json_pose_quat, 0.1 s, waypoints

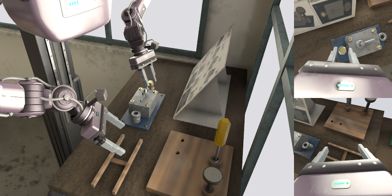R 329 -111 937, 52 44 -73, 64 -77 0, 98. L 200 236 906, 42 -6 -90, -13 -99 0, 35. Base. Camera 688 -482 1463, -46 66 -60, 82 57 0
{"right": {"position": [0.329, -0.111, 0.937], "rotation": [0.126, -0.874, -0.319, -0.345], "gripper": 0.098}, "left": {"position": [0.200, 0.236, 0.906], "rotation": [0.017, 0.973, -0.065, 0.219], "gripper": 0.035}, "base": [0.000, 0.000, 0.000]}

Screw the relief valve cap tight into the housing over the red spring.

{"right": {"position": [0.328, -0.111, 0.937]}, "left": {"position": [0.201, 0.236, 0.905], "rotation": [0.010, 0.989, -0.022, 0.144]}}
